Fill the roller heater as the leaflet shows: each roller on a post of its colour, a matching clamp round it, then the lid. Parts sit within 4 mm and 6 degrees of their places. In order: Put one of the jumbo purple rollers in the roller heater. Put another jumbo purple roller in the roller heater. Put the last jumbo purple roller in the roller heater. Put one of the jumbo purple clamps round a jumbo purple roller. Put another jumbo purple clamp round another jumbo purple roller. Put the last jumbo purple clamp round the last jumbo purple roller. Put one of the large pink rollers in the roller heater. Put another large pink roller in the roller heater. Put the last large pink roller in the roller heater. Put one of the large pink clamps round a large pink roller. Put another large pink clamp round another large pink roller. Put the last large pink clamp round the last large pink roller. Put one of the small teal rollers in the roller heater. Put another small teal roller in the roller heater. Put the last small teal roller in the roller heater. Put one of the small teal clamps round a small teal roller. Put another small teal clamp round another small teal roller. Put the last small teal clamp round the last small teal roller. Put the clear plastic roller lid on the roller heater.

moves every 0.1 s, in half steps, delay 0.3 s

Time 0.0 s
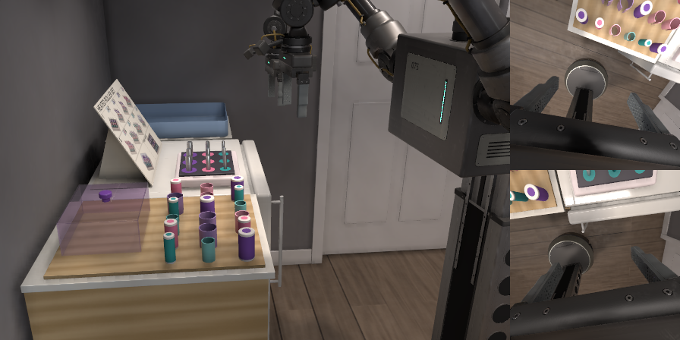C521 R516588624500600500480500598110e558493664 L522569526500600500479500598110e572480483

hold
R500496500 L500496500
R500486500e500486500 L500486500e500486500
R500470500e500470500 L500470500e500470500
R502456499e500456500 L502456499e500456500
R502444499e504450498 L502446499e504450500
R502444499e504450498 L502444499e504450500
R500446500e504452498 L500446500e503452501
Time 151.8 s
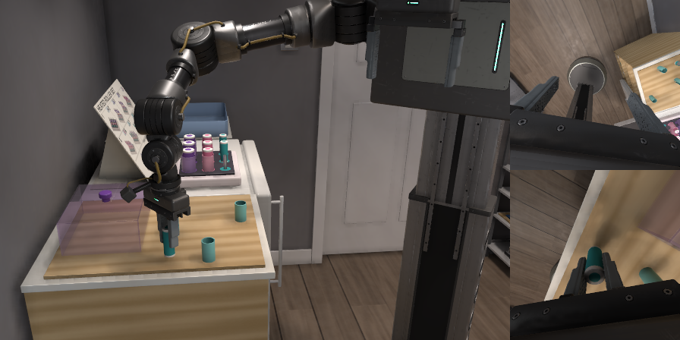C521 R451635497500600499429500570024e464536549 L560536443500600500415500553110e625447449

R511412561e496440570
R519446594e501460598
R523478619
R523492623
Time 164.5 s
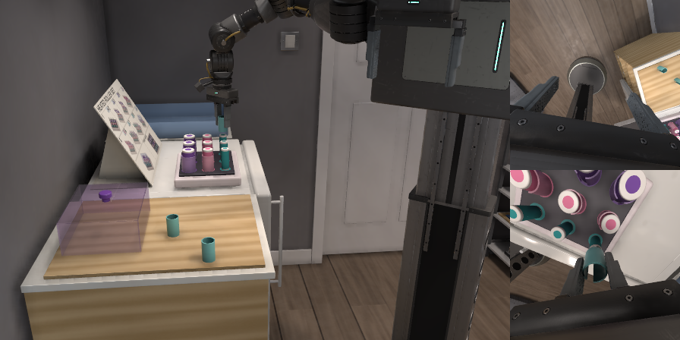C521 R472619656500600500428500570032e522514647 L560536443500600500415500553110e625447450

R500556500
R500564500
R500562500
R500548500
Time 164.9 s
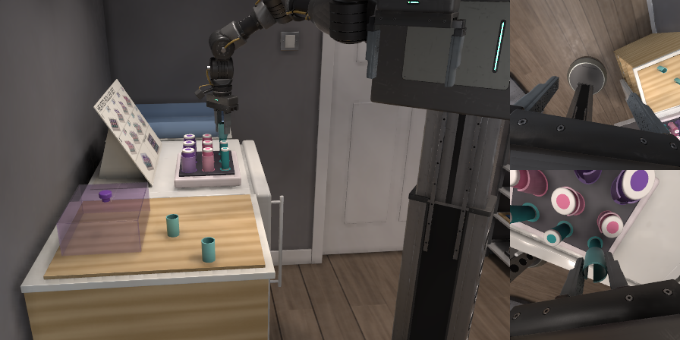C521 R473626656500600500429500570032e520520646 L560536443500600500415500553110e625447450

R499532498
R502514499
hold
hold
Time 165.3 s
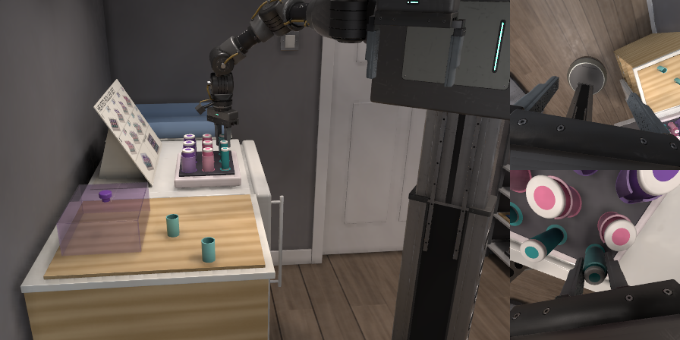C521 R472638656500600500428500570032e518527645 L560536443500600500415500553110e625447450

hold
hold
R500500500500500500517
hold
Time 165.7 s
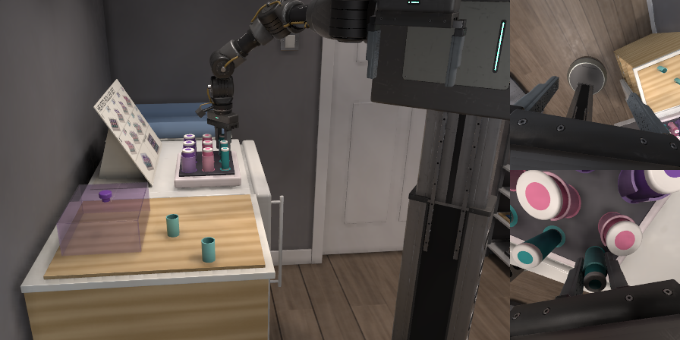C521 R472638656500600500428500570032e518528645 L560536443500600500415500553110e625447450

hold
hold
hold
hold
hold
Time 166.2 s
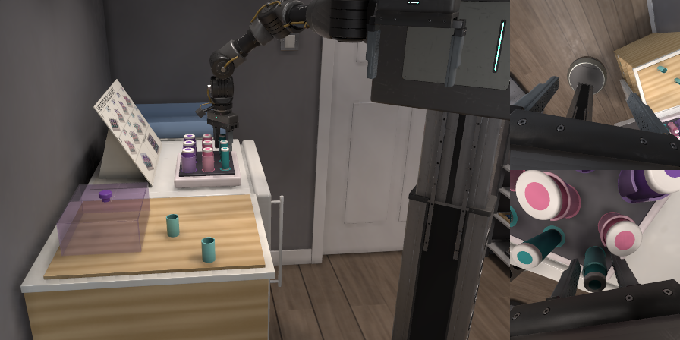C521 R472638656500600500428500570049e518528645 L560536443500600500415500553110e625447450

hold
R500474500
R500446500e513464510
R499416494e523446512
R500404480e521434508
R493416449e512442503
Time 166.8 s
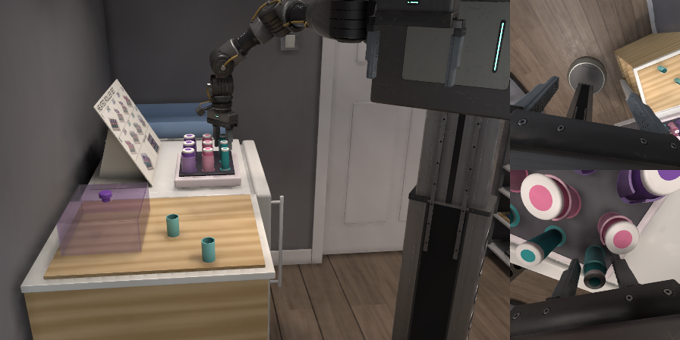C521 R472634656500600500428500570049e519524646 L560536443500600500415500553110e625447450

R486446414
R481478391
R478496385
R477506383
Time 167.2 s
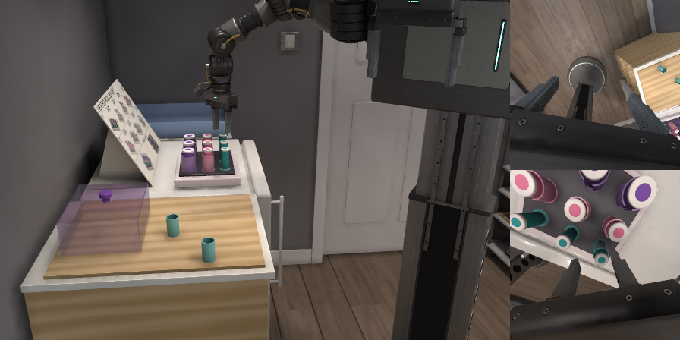C521 R470618645500600500428500570049e522514647 L560536443500600500415500553110e625447450

R479506383
R479504383e447518473
R481504382e442524467
R479504383
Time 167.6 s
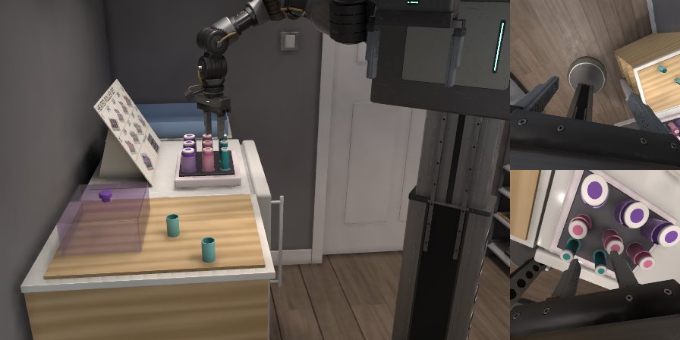C521 R466618625500600500428500570049e514515643 L560536443500600500415500553110e625447450

R480506384
R479506383
R480506384
R481504382
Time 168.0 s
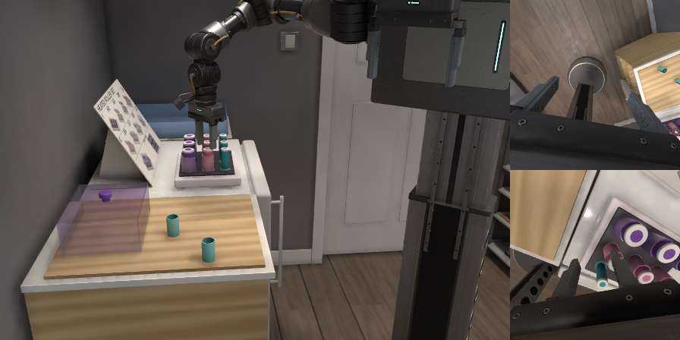C521 R462619602500600500428500570049e502519636 L560536443500600500415500553110e625447450

R480504384
R480504384
R480504384
R480506384
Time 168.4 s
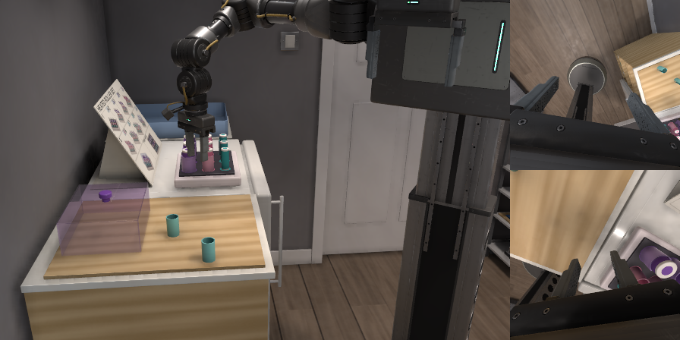C521 R458620579500600500428500570049e487521623 L560536443500600500415500553110e625447450

R480506384
R482506384
R481506386
R481512391e460504399
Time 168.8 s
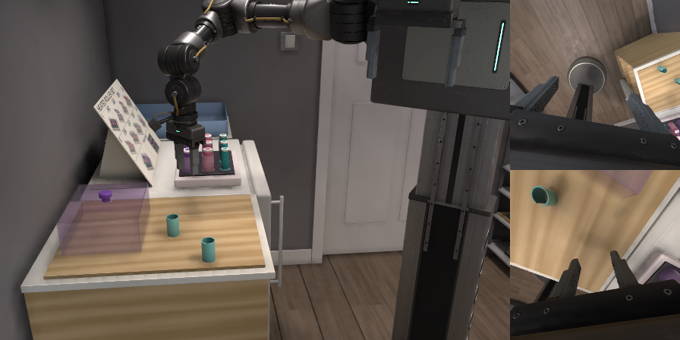C521 R453622556500600500428500570049e474524605 L560536443500600500415500553110e625447450

R482518399e470506402
R486524428e481508426
R495532459
R498522486
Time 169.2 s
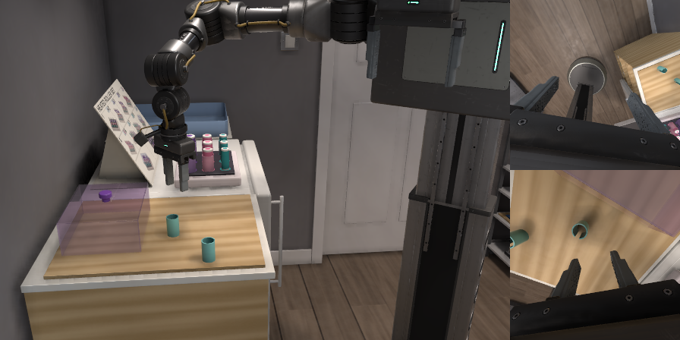C521 R449624532500600500428500570049e466526585 L560536443500600500415500553110e625447450

hold
R501500502
hold
hold
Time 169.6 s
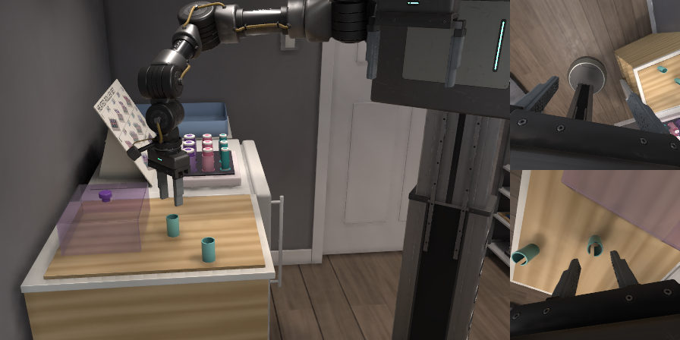C521 R448628529500600500428500570049e465528578 L560536443500600500415500553110e625446449

R502524499
R502552499
R503576501
R501582502
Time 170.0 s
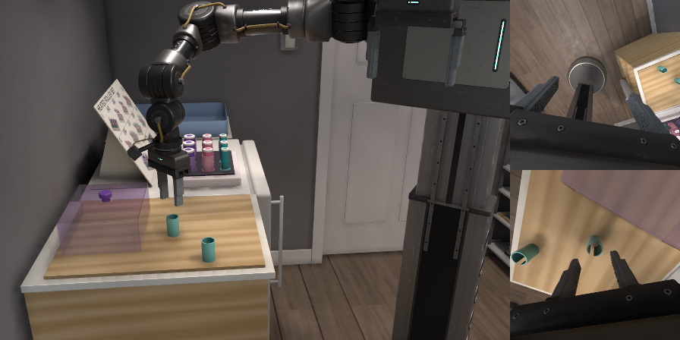C521 R448630529500600500428500570049e465529578 L560536443500600500415500553110e625446449

R500566500
R500540500498500501460
R502518499498500501460
R501508502500500500460
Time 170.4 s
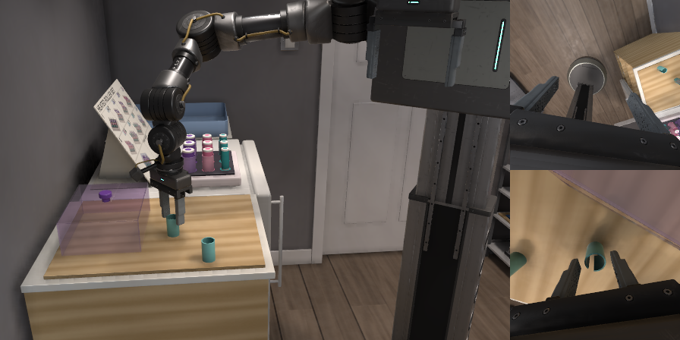C521 R448644529500600500428500570049e465535573 L560536443500600500415500553110e625446449

hold
R500502500500500500467
hold
hold
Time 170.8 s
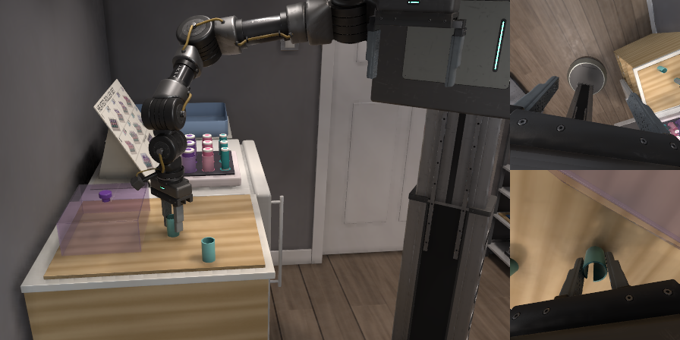C521 R448647529500600500428500570032e465537572 L560536443500600500415500553110e625446449

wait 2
R500476500
R500446500
R500412500e498456531
R503392501e500452535
R504382509e502452540
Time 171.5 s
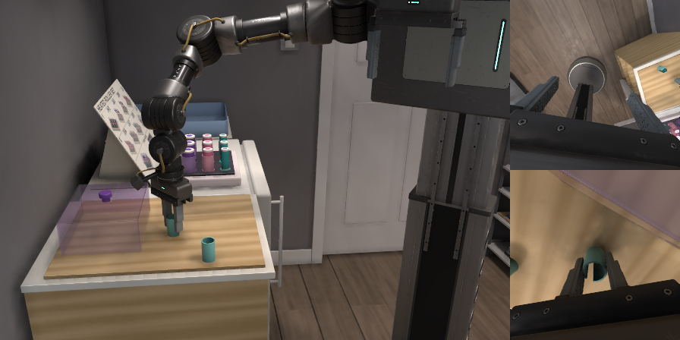C521 R448644529500600500428500570032e465535574 L560536443500600500415500553110e625446449

R508386523
R513412555
R519444588
R523472612
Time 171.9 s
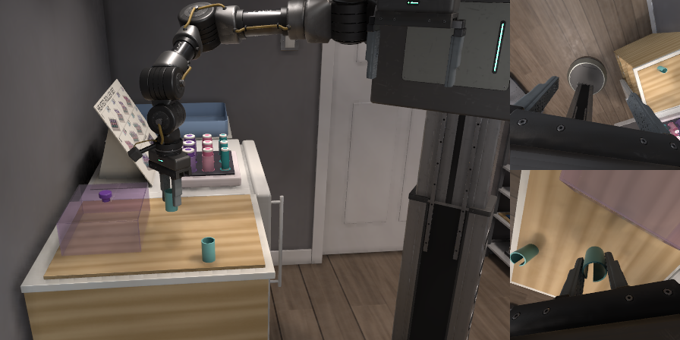C521 R449623530500600499428500570032e466525583 L560536443500600500415500553110e625447450

R526490620
R528498619
R530500618
R530500618
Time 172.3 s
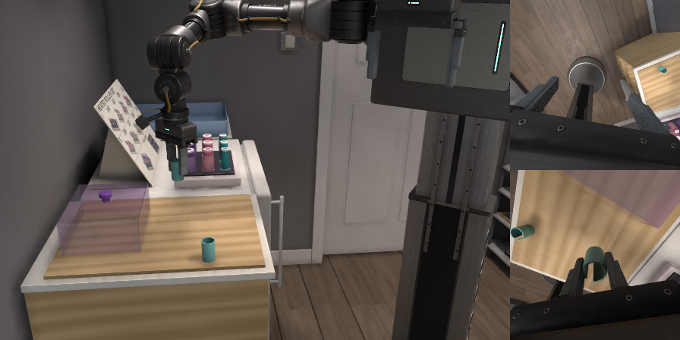C521 R453613547500600500428500570032e473524603 L560536443500600500415500553110e625447450

R527500617e569474588
R528500619e572464580
R526500620e574466575
R527500617e579478570
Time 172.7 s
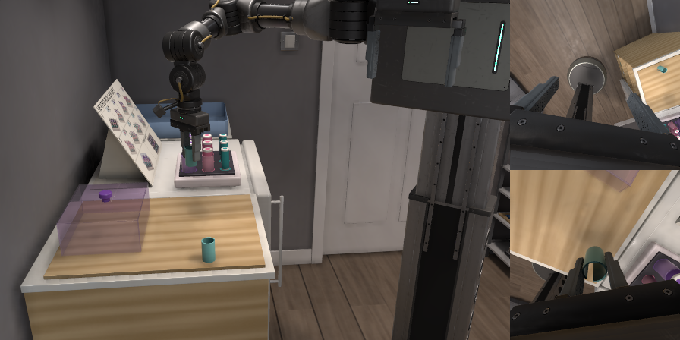C521 R458613570500600499428500570032e487522622 L560536443500600500415500553110e625447450

R525498618e580486563
R528500619
R528500619
R528500619
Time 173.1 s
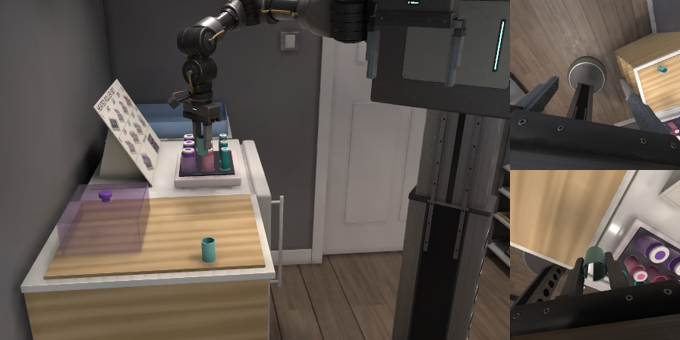C521 R464613594500600500428500570032e502517636 L560536443500600500415500553110e625447450

R527498617e573486538
R527500612
R524500605
R519502583
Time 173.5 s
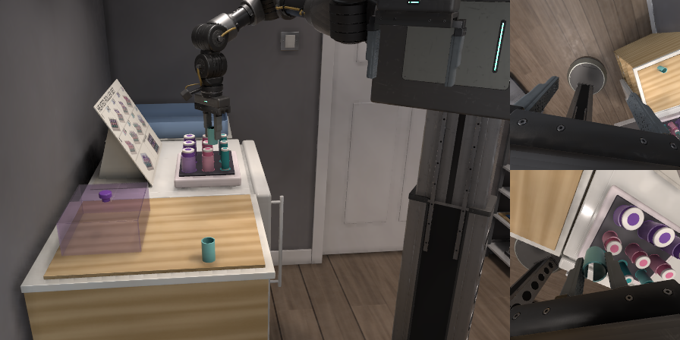C521 R470613620500600499428501570032e517513644 L560536443500600500415500553110e625447450

R512504558
R508504529
R502502510
hold
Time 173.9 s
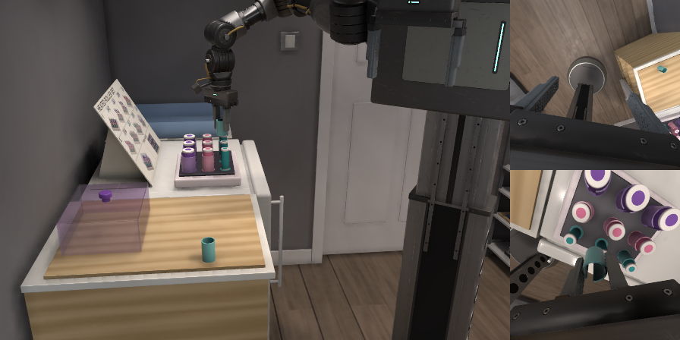C521 R474614636500600499428501570032e525512647 L560536443500600500415500553110e625447450

hold
hold
R501512502
R501524502
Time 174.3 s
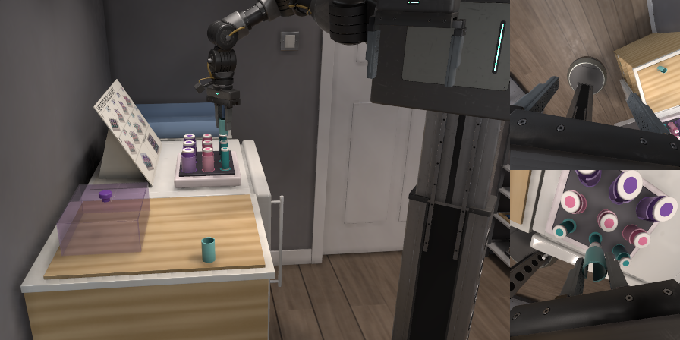C521 R474614638500600500428500570032e525512648 L560536443500600500415500553110e625447450

R498530501
R497528499
R500526500
R502528499
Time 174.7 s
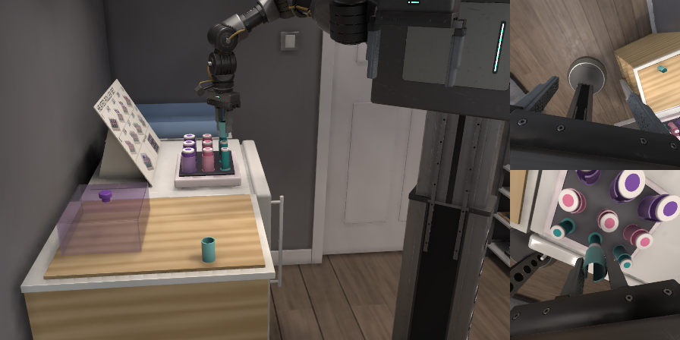C521 R474618639500600500428500570032e524514648 L560536443500600500415500553110e625447450

R502542499
R502556499
R500564500e489548496 Le500498500
R498560501
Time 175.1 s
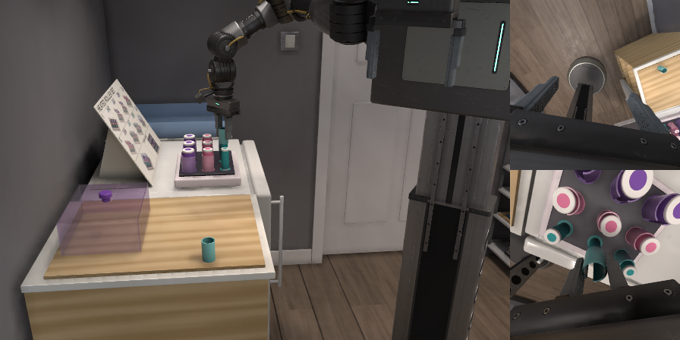C521 R474624639500600500428500570032e523518647 L560536443500600500415500553110e625447450

R499548498
R502532499
R502514499
hold
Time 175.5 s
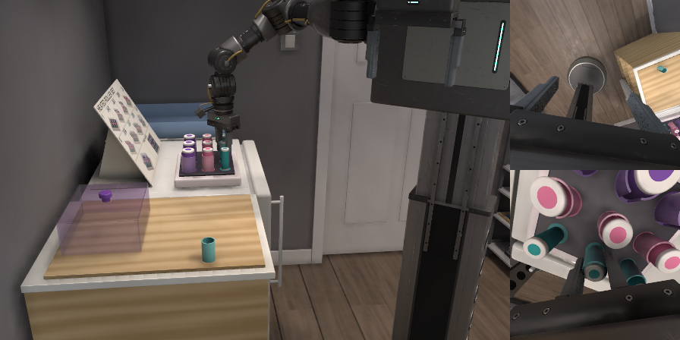C521 R474636639500600499428501570032e520526646 L560536443500600500415500553110e625447450

hold
hold
R500500500500500500517
hold
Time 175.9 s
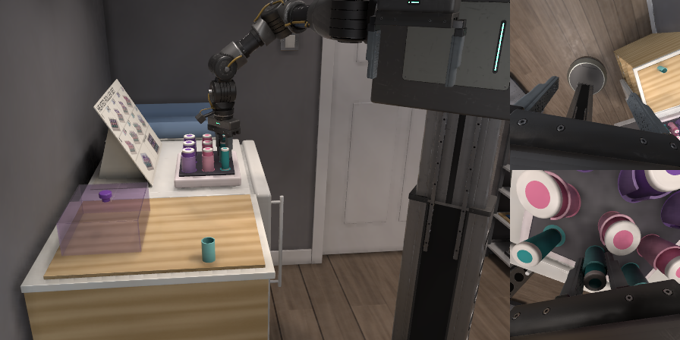C521 R474638638500600500428500570032e520528646 L560536443500600500415500553110e625447450

hold
hold
R500500500
hold
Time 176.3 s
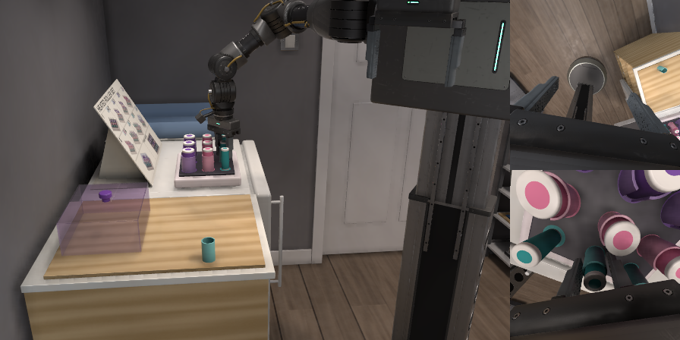C521 R474638639500600500428500570049e520528646 L560536443500600500415500553110e625447450

hold
R500472500
R502442499
R502412490
R502400475
R501418436
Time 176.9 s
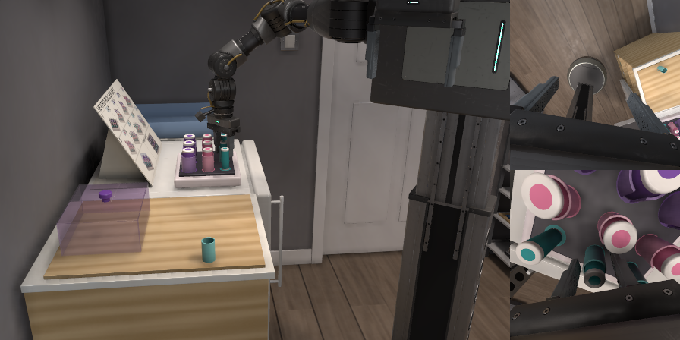C521 R474633639500600500428500570049e521524646 L560536443500600500415500553110e625447450

R501454403e486486493
R499484378
R499500374
R501506373
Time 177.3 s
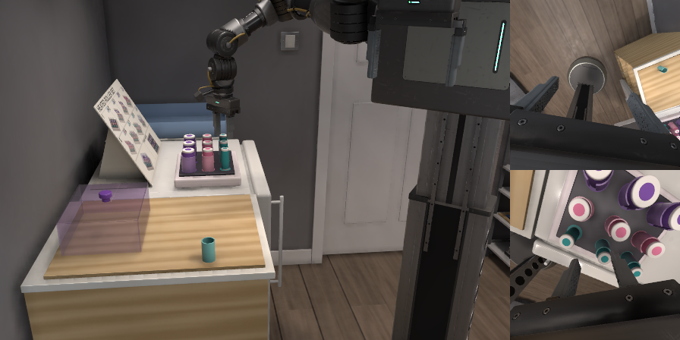C521 R474618628500600500428500570049e522515647 L560536443500600500415500553110e625447450

R502506375
R502504375e424522455
R502504375e419524444
R500504376e415520435
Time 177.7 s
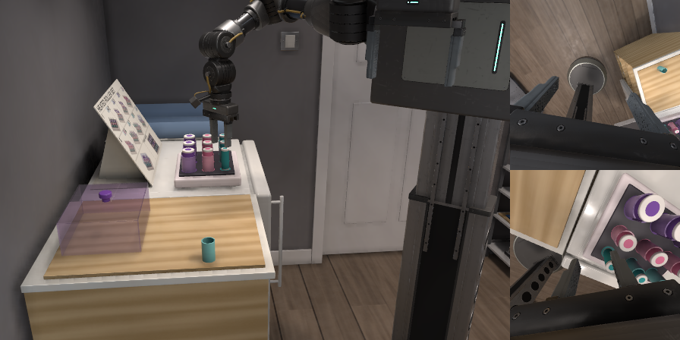C521 R474619600500600500428500570049e510518641 L560536443500600500415500553110e625447450

R500506376e409516422
R501504373e409512411
R501504373e413514401
R502504375
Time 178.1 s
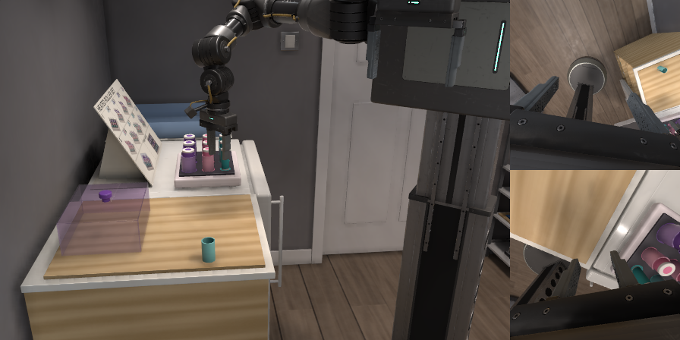C521 R474619575500600500428500570049e493522628 L560536443500600500415500553110e625447450

R502504375
R502504375
R501504373
R500504376
